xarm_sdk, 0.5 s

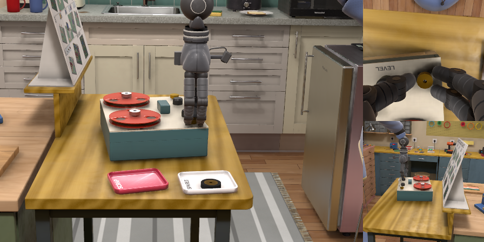R 584 56 104, 0 0 -100, -24 97 0, 22, tips 0 -23 177, 15 22 178, -15 22 178. Base. Camera 355 1443 512, 18 -94 -29, -98 -19 2
arm.set_servo_cartesian([584.1, 55.7, 104.2, 180.0, 0.1, -166.3])
arm.set_gripper_position(125)
arm.move_thumb(0.0, -23.1, 177.0)
arm.move_index(15.2, 22.0, 178.0)
arm.move_middle(-15.2, 21.6, 177.8)
base.move(0.0, 0.0, 0.0)

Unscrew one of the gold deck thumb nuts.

arm.set_servo_cartesian([582.0, 55.6, 103.2, 180.2, 0.0, -221.8])
arm.set_gripper_position(124)
arm.move_thumb(0.0, -23.2, 176.9)
arm.move_index(15.2, 21.2, 177.9)
arm.move_middle(-15.2, 20.9, 177.7)
base.move(0.0, 0.1, 0.0)
